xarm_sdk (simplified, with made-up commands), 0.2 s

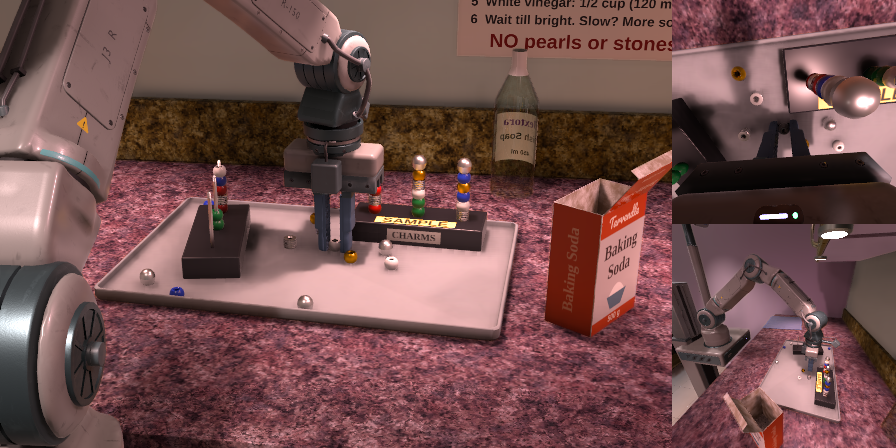R 635 -128 18, 0 0 -100, -11 -99 0, 15. Base. Camera -440 -298 494, 91 14 -39, 15 -99 -1
arm.set_servo_cartesian([634.8, -128.5, 18.2, 179.9, -0.1, -6.4])
arm.set_gripper_position(119)
base.move(0.0, 0.0, 0.0)

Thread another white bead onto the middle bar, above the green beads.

arm.set_servo_cartesian([634.3, -127.2, 33.1, 179.9, -0.1, -6.4])
arm.set_gripper_position(81)
base.move(0.1, 0.0, 0.0)
